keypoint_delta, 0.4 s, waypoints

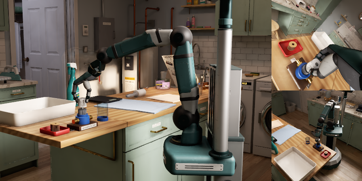R -252 292 1655, 0 100 0, -95 0 33, 31, tips 15 22 124, 21 68 125, 4 68 125. Base. Camera 425, 0 15 99, 100 0 0

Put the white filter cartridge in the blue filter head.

R501511500504499498496499501t500498500i500502500m500502500 B500500500
